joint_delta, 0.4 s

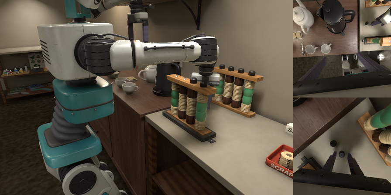R joints 90 24 -103 64 96 -79 0, 578 -174 33, 0 0 -100, 64 -77 0, 46. L joints 127 35 -96 99 122 -100 66, 400 141 314, 0 0 -100, 0 -100 0, 128. Torso joints 348. Base. Camera -153 -771 443, 51 78 -37, 83 -56 -2

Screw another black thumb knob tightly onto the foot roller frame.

R481500497499486520502460 B500500500
